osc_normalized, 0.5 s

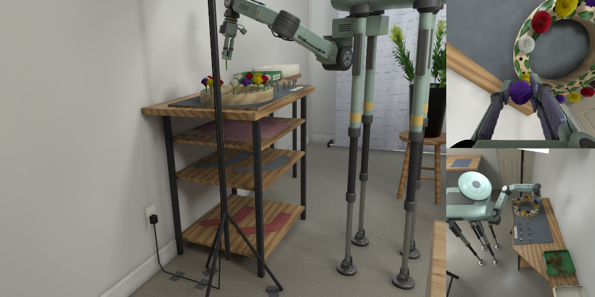R 710 199 1057, 15 15 -98, -72 69 -1, 33. Base. Camera -250 1804 1130, 51 -81 -28, -85 -52 -6

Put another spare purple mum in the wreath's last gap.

[-0.002, -0.006, -0.411, 0.000, 0.000, 0.000, 0.47, 0.000, 0.000, 0.000]
